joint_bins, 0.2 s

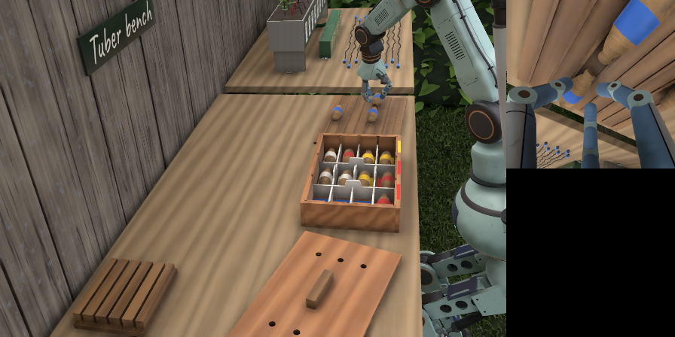R joints 38 18 103 -6 41 -44, 366 -348 57, 1 -24 -97, 98 19 -3, 32, tips 0 -34 147, 15 8 147, -18 10 147. Torso joints 156. Base. Camera -30 1434 846, 38 -77 -50, -91 -40 -9

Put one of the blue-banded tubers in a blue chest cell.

129 130 132 129 120 125 58 128 128 128 128 128 128 128 128 128 128 128 128 128
